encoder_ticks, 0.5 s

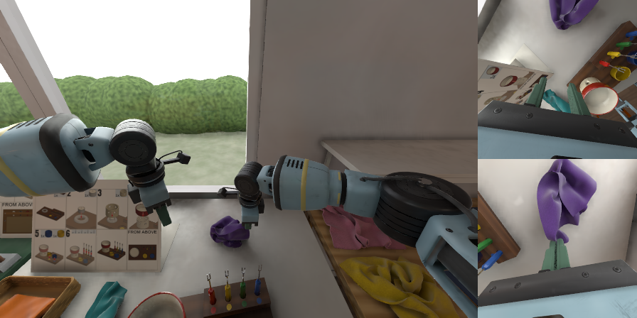R joints 115 12 -100 77 89 -78 -24, 563 -32 119, 9 0 -100, 100 0 9, 2. L joints 131 43 -96 108 98 -90 7, 488 194 254, 9 1 -100, -84 -54 -8, 42. Torso joints 429. Base. Head 0 29. Camera 193 0 576, 88 0 -48, 0 -100 0
3362,2185,905,2929,3056,1155,1772,2,3539,2538,956,3278,3168,1029,2131,42,429,0,0,2048,2048,2374

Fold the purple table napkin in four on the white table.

3446,2198,943,2947,3075,1106,1773,0,3538,2538,956,3278,3168,1029,2131,42,429,0,0,2048,2050,2374
